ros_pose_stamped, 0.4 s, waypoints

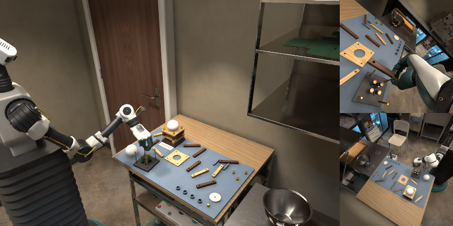R 498 -323 157, 2 -2 -100, 17 -99 2, 12, tips 15 34 124, 24 61 125, 6 61 125, -10 43 56, -22 42 50. Base. Camera -73 -1300 983, 53 70 -48, 78 -62 -5
pose: {position: {x: 0.4977, y: -0.3234, z: 0.1573}, orientation: {x: 0.996, y: 0.084, z: 0.008, w: 0.010}}
gripper: {position: 0.0119}
thumb: {thumb_x: 0.0150, thumb_y: 0.0337, thumb_z: 0.1244}
index: {index_x: 0.0240, index_y: 0.0607, index_z: 0.1251}
middle: {middle_x: 0.0059, middle_y: 0.0605, middle_z: 0.1252}
ring: {ring_x: -0.0098, ring_y: 0.0432, ring_z: 0.0559}
little: {little_x: -0.0219, little_y: 0.0418, little_z: 0.0505}
base: {forward: 0.0000, left: 0.0000, turn_left: 0.000}

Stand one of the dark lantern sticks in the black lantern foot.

pose: {position: {x: 0.4827, y: -0.3346, z: 0.1597}, orientation: {x: 0.991, y: 0.131, z: 0.012, w: 0.011}}
gripper: {position: 0.0000}
thumb: {thumb_x: 0.0153, thumb_y: 0.0429, thumb_z: 0.1220}
index: {index_x: 0.0234, index_y: 0.0565, index_z: 0.1239}
middle: {middle_x: 0.0063, middle_y: 0.0557, middle_z: 0.1234}
ring: {ring_x: -0.0101, ring_y: 0.0427, ring_z: 0.0558}
little: {little_x: -0.0211, little_y: 0.0410, little_z: 0.0509}
base: {forward: 0.0001, left: 0.0000, turn_left: 0.000}
